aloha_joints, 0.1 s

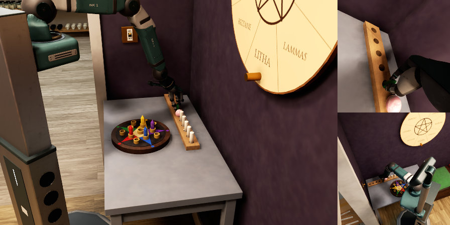R joints 16 86 75 -17 -17, 641 -158 51, -4 -17 -98, 100 -3 -3, 3, tips 15 33 125, 15 60 126, 6 44 69. Torso joints 895. Base. Camera -519 -1061 782, 68 57 -46, 64 -77 1
[0.273, 1.503, 1.301, -0.296, -0.301, 0.03, 0.015, 0.033, 0.125, 0.015, 0.060, 0.126, 0.006, 0.044, 0.069, 0.895, 0.000, 0.000, 0.000]

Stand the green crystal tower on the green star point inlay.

[0.259, 1.505, 1.331, -0.373, -0.521, 0.00, 0.016, 0.041, 0.123, 0.017, 0.052, 0.124, 0.006, 0.044, 0.066, 0.895, 0.000, 0.000, 0.000]
